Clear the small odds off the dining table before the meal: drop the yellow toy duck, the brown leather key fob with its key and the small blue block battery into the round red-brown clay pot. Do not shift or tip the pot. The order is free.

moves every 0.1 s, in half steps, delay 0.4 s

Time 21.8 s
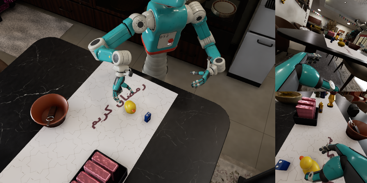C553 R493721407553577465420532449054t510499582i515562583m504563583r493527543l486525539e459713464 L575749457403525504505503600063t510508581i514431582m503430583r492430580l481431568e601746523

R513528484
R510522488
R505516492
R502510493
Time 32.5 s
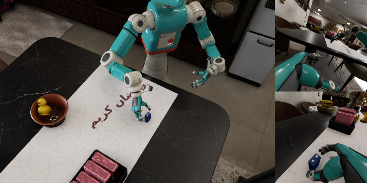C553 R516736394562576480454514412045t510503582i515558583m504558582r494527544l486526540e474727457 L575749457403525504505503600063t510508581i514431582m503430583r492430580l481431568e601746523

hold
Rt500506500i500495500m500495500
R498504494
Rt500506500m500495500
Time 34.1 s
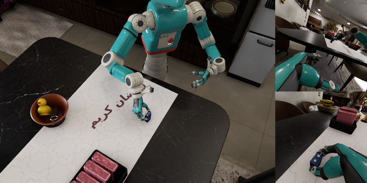C553 R516736394562576480454514412024t510512582i516546583m504546583r494527544l486526540e474727457 L575749457403525504505503600063t510508581i514431582m503430583r492430580l481431568e601746523

R479450495l501500498
R482458496m500491497r500500498
R488480496
hold
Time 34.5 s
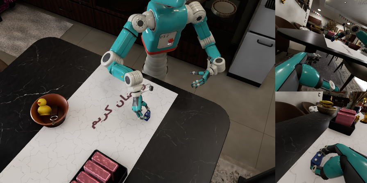C553 R515732394562576480454514412021t510515582i515546583m504546582r494527541l486526537e474726456 L575749457403525504505503600063t510508581i514431582m503430583r492430580l481431568e601746523

Rt502519494r499500498l500500499
hold
R496502495
R476490498500508500500
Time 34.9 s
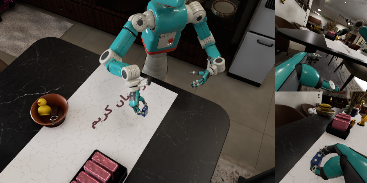C553 R512725394562576480454514412021t510514582i515546583m504546582r494527539l487526536e472722455 L575749457403525504505503600063t510508581i514431582m503430583r492430580l481431568e601746523

R453476500499518503500
R431468504499528503500e462472518
R417468507499534503500
R411472507499536503500
R411476507500536504500
R413478507500536504500
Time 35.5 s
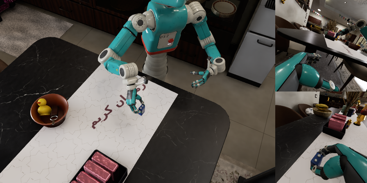C553 R508722395560576476449513415021t510515582i515546583m504546582r493526538l486526535e470721456 L575749457403525504505503600063t510508581i514431582m503430583r492430580l481431568e601746523

R412482505499536503500
R412484503499536503500
R413486502499536503500
R416490503500538504500
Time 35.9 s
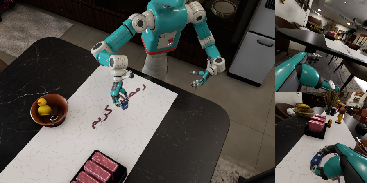C553 R490716397550577461429511431021t510515582i515546583m504546582r493526538l486526535e462715462 L575749457403525504505503600063t510508581i514431582m503430583r492430580l481431568e601746523

R416492503500538504500
R418496503500536504500
R417500501499536503500
R419504500499536503500
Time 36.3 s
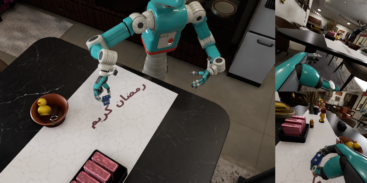C553 R469711399534578447411509455021t510515582i515546583m504546582r493527538l486526535e456710468 L575749457403525504505503600063t510508581i514431582m503430583r492430580l481431568e601746523

R421506499500536504500
R423512499500536504500
R424516496500536504500
R428524495499536503500
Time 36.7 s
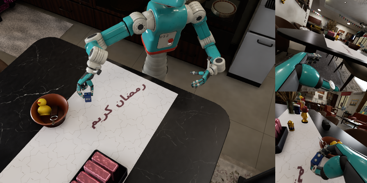C553 R450710402517578439402506480021t510515582i515546583m504546582r493527538l486526535e455710470 L575749457403525504505503600063t510508581i514431582m503430583r492430580l481431568e601746523

R431532491499536503500
R439544491499534503500
R449554489500532504500
R467554485499524503500
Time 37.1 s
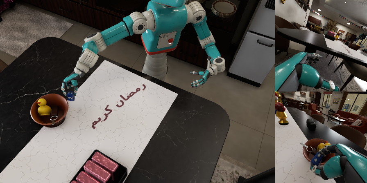C553 R436712404500578437400503503021t510515582i515546583m504546582r493527538l486526535e455710470 L575749457403525504505503600063t510508581i514431582m503430583r492430580l481431568e601746523

R481546484500516500500
R490528484500508500500
R493514486
hold
